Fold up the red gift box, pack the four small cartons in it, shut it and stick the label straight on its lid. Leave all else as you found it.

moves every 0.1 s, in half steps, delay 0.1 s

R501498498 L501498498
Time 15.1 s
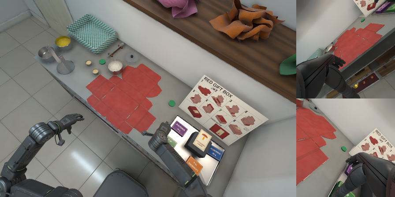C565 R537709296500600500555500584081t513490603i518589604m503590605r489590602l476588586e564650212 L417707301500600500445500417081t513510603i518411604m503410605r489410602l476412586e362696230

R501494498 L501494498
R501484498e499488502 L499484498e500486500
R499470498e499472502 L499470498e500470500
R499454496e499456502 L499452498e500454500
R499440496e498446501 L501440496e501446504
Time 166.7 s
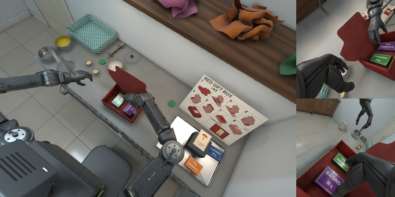C565 R494709336500600500420500560080t513493604i518585606m503585605r489585603l477582589e541655258 L426694364521597515422526443036t513485604i518437605m503436606r490436602l477434592e332643314

R595462429500540500500e567462407
R605484420500544500500e564476392
R609496415498546501500e557482384
R608498413498548501500e547482387
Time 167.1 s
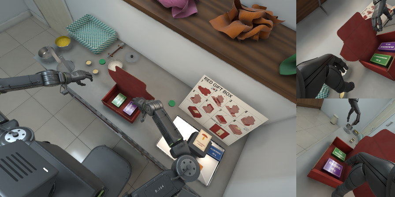C565 R511706324500600500438500579080t513493604i518585606m503585605r489585603l477582589e552649241 L426693364521596515422526443036t513485604i518437605m503436606r490436602l477434592e332643314

R605498412498548501500
R603498409500548500500
R602498407500546500500
R601500403500546500500
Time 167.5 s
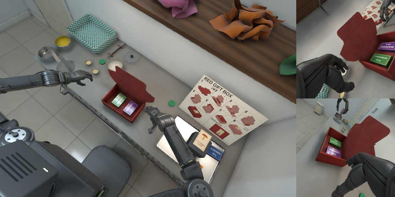C565 R526706311500600500459500591080t513493604i518585606m503585605r489585603l477582589e558647220 L426693364521597515422526443036t513485604i518437605m503436606r490436602l477434592e332643314

R598500403500546500500
R598500403498548501500
R598498403497548499500
R598498403499548498500
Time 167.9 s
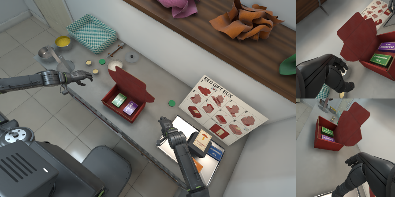C565 R543706295500600500486500599080t513493604i518585606m503585605r489585603l477582589e558647199 L426693364521597515422526443036t513485604i518437605m503436606r490436602l477434592e332643314

R598498403499548498500
R597500404500548500500
R598500403500548500500
R598500403499546498500
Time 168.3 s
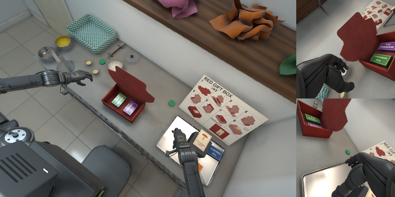C565 R560706279500600500514500599080t513493604i518585606m503585605r489585603l477582589e553647182 L426693364521597515422526443036t513485604i518437605m503436606r490436602l477434592e332643314

R598498403499546498500
R597498404499548498500
R597498404500548500500
R598498403500548500500
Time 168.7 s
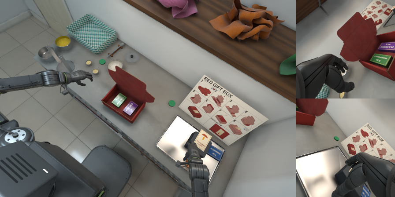C565 R576706263500600500540500592080t513493604i518585606m503585605r489585603l477582589e548646171 L426693364521597515422526443036t513485604i518437605m503436606r490436602l477434592e332643314

R598498403500548500500e472502459 Le501498502
R591512410499544498500
R576538423499538498500
R554548444499526498500
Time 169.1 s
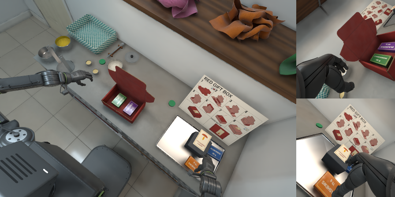C565 R593709246500600500564500577080t513493604i518585606m503585605r489585603l477582589e544646165 L427693364521597516422526443036t513485604i518437605m503436606r490436602l477434592e332643314

R529536468
R511516488500506500500
hold
hold
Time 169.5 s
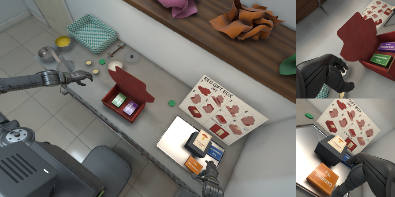C565 R596712244500600500567500574080t513493604i518585606m503585605r489585603l477582589e544646165 L427693364521597516422526443036t513485604i518437605m503436606r490436602l477434592e332643314

R499498498
R499504498t500499500i500502500m500501500r500502500l500504498
R497534499
R494570499499500498500
R493592500
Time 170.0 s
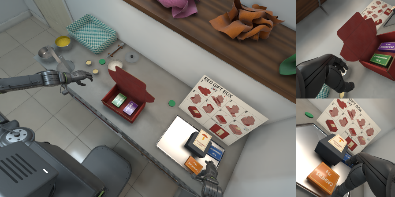C565 R596717244500600500567500574081t513492604i518585606m503586605r489587603l477585587e545646166 L426693364521597516422526443036t513485604i518437605m503436606r490436602l477434592e332643314

R494596499
R496582498
R497562499
R497536499
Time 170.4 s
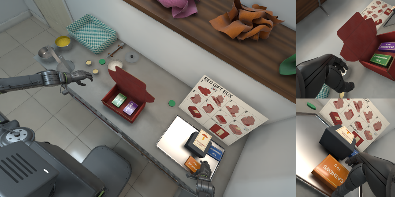C565 R595732244500600500567500574081t513492604i518585606m503586605r489587603l477586587e548648171 L427693364521597516422526443036t513485604i518437605m503436606r490436602l477434592e332643314

R499516498
hold
hold
hold
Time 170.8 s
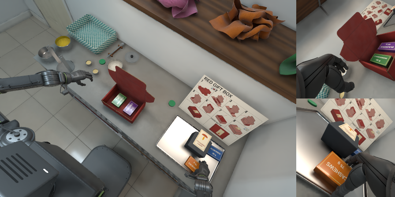C565 R595734244500600500567500574081t513492604i518585606m503586605r489587603l477586587e548649172 L427693364521597516422526443036t513485604i518437605m503436606r490436602l477434592e332643314

hold
hold
R497498499
hold
R497500499
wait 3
Rt500504501i500500499m500498500r500499500l500498501
Rt500506501i500498500m500496500r500496500l500496502
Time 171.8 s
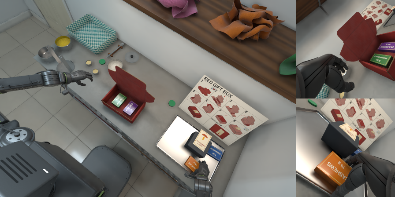C565 R595734244500600500567500574080t513493604i518584606m503586605r489587603l477585587e548649172 L427693364521597516422526443036t513485604i518437605m503436606r490436602l477434592e332643314

Ri500498500m500495500
Rt500504500i500500499m500495500r500496500
Rt500503500i500502499m500495500r500496500l500498501
Rm500495500
